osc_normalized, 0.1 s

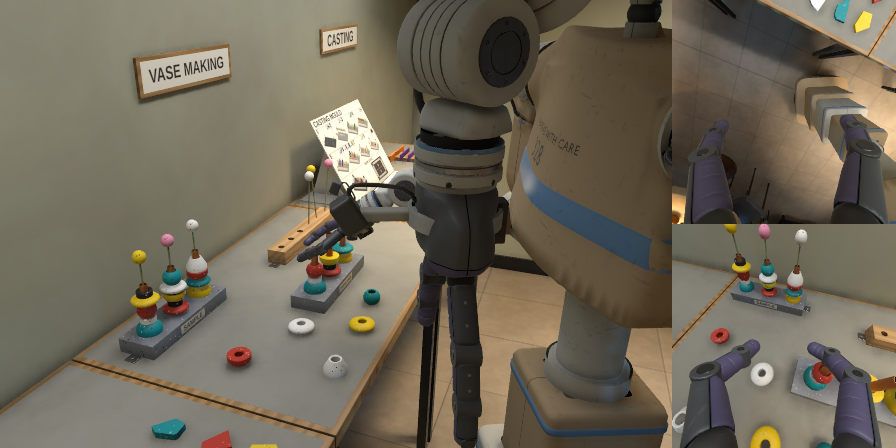R 445 -307 162, 81 -13 -57, -16 -99 1, 56, tips 0 -36 146, 0 36 147. L 324 369 370, 0 0 -100, 0 -100 0, 126, tips 0 75 146, 0 -74 147. Base. Camera 418 744 640, -3 -93 -38, -100 3 -1

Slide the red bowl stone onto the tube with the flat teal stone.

[0.094, 0.116, -0.041, 0.007, -0.008, 0.060, 0.12, 0.000, 0.000, 0.000, 0.000, 0.000, 0.000, 0.000, 0.000, 0.000, 0.000, 0.000, 0.000, -1.00, 0.000, 0.000, 0.000, 0.000, 0.000, 0.000, 0.000, 0.000, 0.000]
